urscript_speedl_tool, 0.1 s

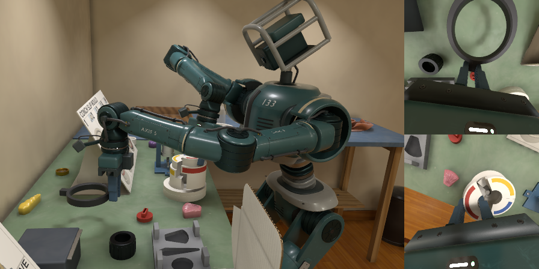R 2 352 952, -19 97 -18, -67 0 74, 31. L -204 395 778, -1 100 0, 4 0 100, 15. Base. Camera 482, 1 27 96, 100 -5 0

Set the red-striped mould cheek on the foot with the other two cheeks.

speedl(in_tool([-0.006, 0.054, 0.020, 0.00, 0.00, 0.00]), a=5) # right
rq_move(255) # right
speedl(in_tool([0.000, 0.000, 0.000, 0.00, 0.00, 0.00]), a=5) # left
rq_move(254) # left
set_base([0.000, 0.000, 0.00])
